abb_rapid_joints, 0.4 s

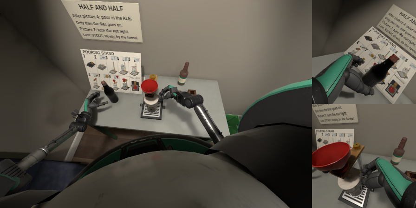R joints -23 12 -4 121 25 -46 36, 391 -127 182, 19 63 -76, 95 -30 -1, 0, tips 15 41 124, 23 53 125, 5 52 125, -10 41 57, -21 41 52. L joints 22 41 -61 55 45 35 89, 526 250 104, 50 -83 -25, -86 -50 -5, 88, tips 15 5 125, 21 -98 126, 4 -99 126, -12 -99 122, -28 -97 106. Torso joints 412. Base. Head -14 60. Camera 67 -16 703, 47 -12 -87, -24 -97 0
T_ROB_R: MoveAbsJ [-23.2,11.8,-4.3,121.1,24.6,-45.5,36.1], vmax, fine, tool0;
T_ROB_R: g_MoveTo 0.0;
T_ROB_R: Set_thumb [14.8,40.7,124.4];
T_ROB_R: Set_index [23.3,53.2,124.8];
T_ROB_R: Set_middle [5.2,52.2,125.4];
T_ROB_R: Set_ring [-9.9,41.4,56.6];
T_ROB_R: Set_little [-21.4,41.1,51.7];
T_ROB_L: MoveAbsJ [22.0,40.8,-61.2,55.2,45.2,35.1,88.6], vmax, fine, tool0;
T_ROB_L: g_MoveTo 88.0;
T_ROB_L: Set_thumb [15.1,4.6,124.5];
T_ROB_L: Set_index [20.9,-97.9,125.9];
T_ROB_L: Set_middle [3.7,-98.8,125.6];
T_ROB_L: Set_ring [-12.1,-99.2,121.7];
T_ROB_L: Set_little [-27.6,-97.4,105.9];
Set_torso [411.7];
Set_base [0.0,0.0,0.0];
Set_head [-13.8,60.4];

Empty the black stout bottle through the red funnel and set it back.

T_ROB_R: MoveAbsJ [-25.1,12.8,-6.1,122.6,19.6,-41.1,37.2], vmax, fine, tool0;
T_ROB_R: g_MoveTo 0.3;
T_ROB_R: Set_thumb [16.9,58.0,117.8];
T_ROB_R: Set_index [21.9,47.0,122.3];
T_ROB_R: Set_middle [5.2,43.9,121.1];
T_ROB_R: Set_ring [-10.3,42.7,55.8];
T_ROB_R: Set_little [-21.2,41.5,51.3];
T_ROB_L: MoveAbsJ [22.0,40.8,-61.2,55.1,45.2,35.1,88.6], vmax, fine, tool0;
T_ROB_L: g_MoveTo 87.9;
T_ROB_L: Set_thumb [15.6,5.2,124.6];
T_ROB_L: Set_middle [3.7,-98.8,125.1];
T_ROB_L: Set_ring [-12.1,-99.1,121.7];
T_ROB_L: Set_little [-27.9,-99.1,105.6];
Set_head [-13.7,60.2];
